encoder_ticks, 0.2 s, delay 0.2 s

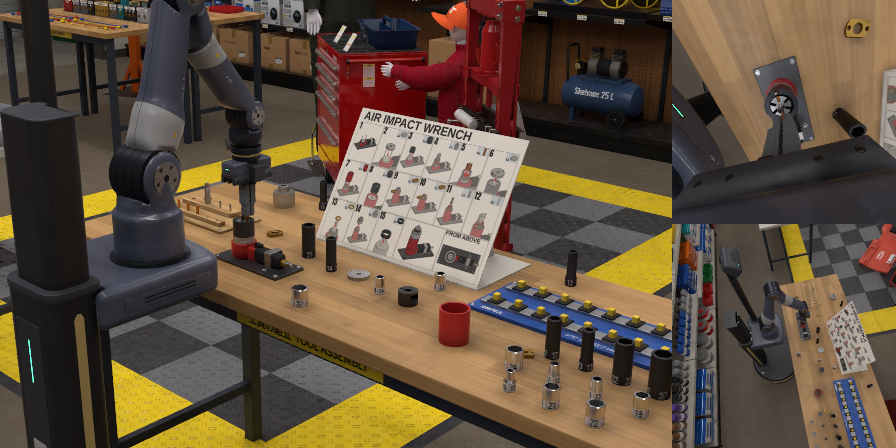R joints -7 23 118 0 39 -83, 357 35 124, -1 0 -100, 100 0 -1, 2. Torso joints 575. Base. Camera -1069 -1582 833, 69 65 -33, 69 -73 0
1973,2306,3395,2048,2494,1101,2,575,0,0,2048

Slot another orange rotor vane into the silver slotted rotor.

1975,2317,3398,2048,2480,1098,0,575,0,0,2048
